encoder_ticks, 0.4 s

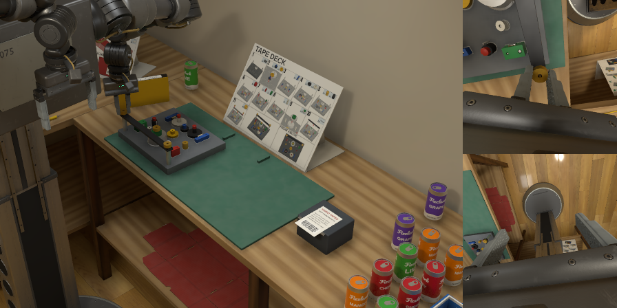R joints 130 7 -86 128 -69 35 -141, 315 -30 534, 0 0 -100, 0 -100 0, 110. L joints -39 70 -109 111 67 -25 -152, -192 453 121, 0 0 -100, -48 -88 0, 23. Torso joints 925. Base. Camera 1506 -687 1335, -59 57 -57, 70 72 0
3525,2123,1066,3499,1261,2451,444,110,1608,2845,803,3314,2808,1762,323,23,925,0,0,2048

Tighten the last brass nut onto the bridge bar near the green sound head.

3525,2123,1066,3499,1261,2451,445,110,1610,2845,801,3314,2807,1762,274,50,925,0,0,2048
